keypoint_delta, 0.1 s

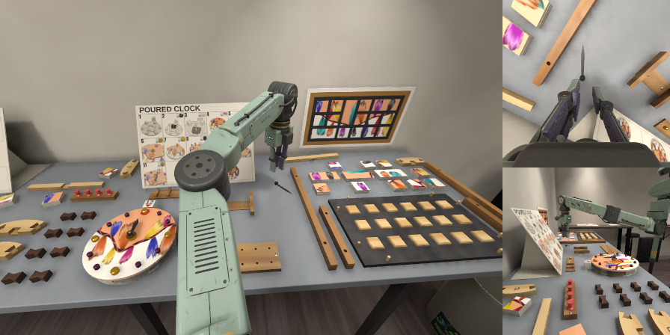R 89 403 620, -1 100 0, -74 -1 -67, 21. Base. Camera 1363, 0 55 83, 100 0 0

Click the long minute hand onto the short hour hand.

R506528505502499498499500501 B500500500
